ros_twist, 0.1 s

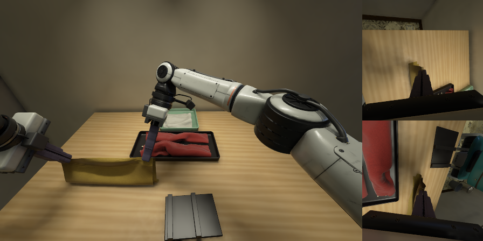R 457 109 109, -41 29 -86, -91 -2 42, 2. L 450 364 108, 43 1 -90, 90 2 43, 2. Base. Head 0 34. Camera 158 0 452, 82 0 -57, 0 -100 0

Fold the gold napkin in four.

right_twist: {linear: {x: -0.033, y: 0.001, z: -0.028}, angular: {x: 0.02, y: -0.15, z: 0.00}}
right_gripper: {position: 0.000}
left_twist: {linear: {x: -0.024, y: -0.001, z: -0.031}, angular: {x: 0.00, y: 0.10, z: 0.00}}
left_gripper: {position: 0.000}
cmd_vel: {linear: {x: 0.000, y: 0.000}, angular: {z: 0.00}}
head: {pan: 0.00, tilt: 0.00}
